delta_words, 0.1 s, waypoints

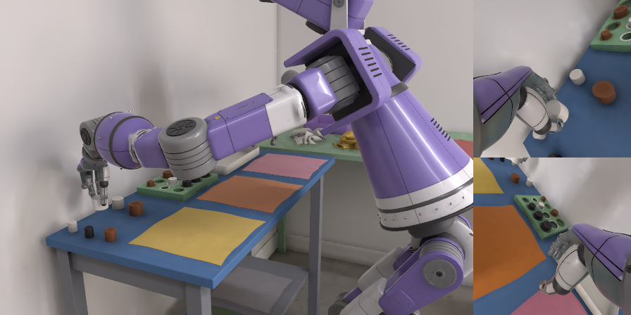R 79 361 1449, 0 100 0, -100 0 -5, 50, tips 15 14 124, 23 79 125, 6 79 125, -10 40 66. L -365 410 1087, 0 100 0, 57 0 -82, 33, tips 15 -22 124, 24 -69 125, 6 -71 125, -10 -42 57. Base. Camera 484, -1 27 96, 100 2 0

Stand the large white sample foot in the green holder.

R left 1 tipaway 0 open 1t500500500i500500500r500500500 L right 13 up 12 away 24 close 15t500491498i499504499m500505498r500500500 B500500500
